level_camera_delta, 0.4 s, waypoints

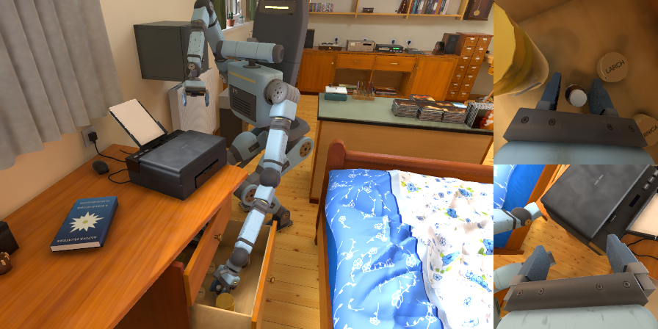R -234 428 1341, 15 69 -71, -94 -12 -32, 94. L -109 1064 784, -51 74 -44, -65 0 76, 47. Camera 1102, 1 50 87, 100 -1 0

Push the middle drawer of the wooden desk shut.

R500500500 L549359480498516503500
